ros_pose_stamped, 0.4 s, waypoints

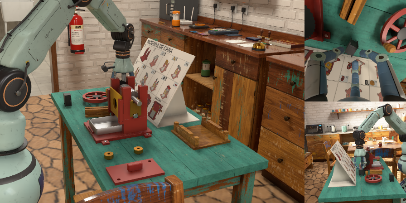R 430 349 75, 0 0 -100, 25 97 0, 38, tips 0 -39 147, 18 11 147, -18 11 147. Base. Camera -23 -994 540, 38 86 -34, 92 -39 2
pose: {position: {x: 0.4296, y: 0.3492, z: 0.0753}, orientation: {x: 0.125, y: 0.992, z: -0.002, w: 0.002}}
gripper: {position: 0.0381}
thumb: {thumb_x: 0.0000, thumb_y: -0.0393, thumb_z: 0.1466}
index: {index_x: 0.0178, index_y: 0.0109, index_z: 0.1468}
middle: {middle_x: -0.0181, middle_y: 0.0106, middle_z: 0.1467}
base: {forward: 0.0000, left: 0.0000, turn_left: 0.000}

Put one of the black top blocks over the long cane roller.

pose: {position: {x: 0.4281, y: 0.3489, z: 0.0459}, orientation: {x: 0.125, y: 0.992, z: -0.001, w: 0.003}}
gripper: {position: 0.0385}
thumb: {thumb_x: 0.0000, thumb_y: -0.0399, thumb_z: 0.1464}
index: {index_x: 0.0177, index_y: 0.0109, index_z: 0.1468}
middle: {middle_x: -0.0186, middle_y: 0.0104, middle_z: 0.1465}
base: {forward: 0.0000, left: 0.0001, turn_left: 0.000}
